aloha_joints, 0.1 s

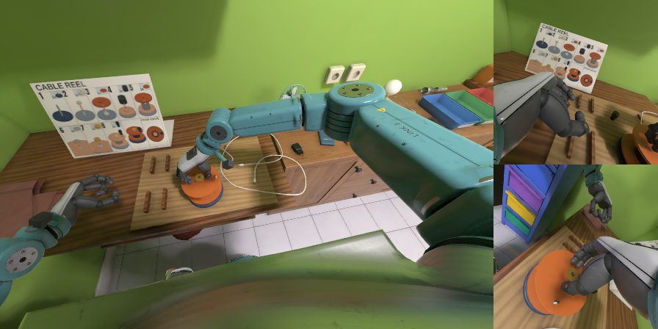R joints 83 11 -100 86 91 -41 -20, 417 89 940, 0 0 -100, -1 100 0, 43, tips 15 18 125, 23 76 125, 6 76 126. L joints -30 49 14 124 51 -24 65, 410 316 975, 42 -73 -54, -87 -50 0, 17, tips 17 -24 106, 17 -70 108, 6 -44 74. Torso joints 371. Base. Camera 118 -14 1415, 55 -11 -83, -20 -98 0
[-0.524, 0.853, 0.248, 2.163, 0.896, -0.420, 1.132, 0.18, 0.017, -0.024, 0.106, 0.017, -0.070, 0.108, 0.006, -0.044, 0.074, 1.446, 0.194, -1.748, 1.496, 1.588, -0.724, -0.349, 0.44, 0.015, 0.018, 0.125, 0.023, 0.076, 0.125, 0.006, 0.076, 0.126, 0.371, 0.000, 0.000, 0.000]

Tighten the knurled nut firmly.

[-0.524, 0.853, 0.248, 2.162, 0.896, -0.420, 1.132, 0.19, 0.017, -0.024, 0.107, 0.017, -0.070, 0.108, 0.006, -0.044, 0.074, 1.444, 0.193, -1.745, 1.488, 1.594, -0.727, -0.360, 0.44, 0.015, 0.018, 0.125, 0.023, 0.076, 0.125, 0.006, 0.076, 0.126, 0.371, 0.000, 0.000, 0.000]
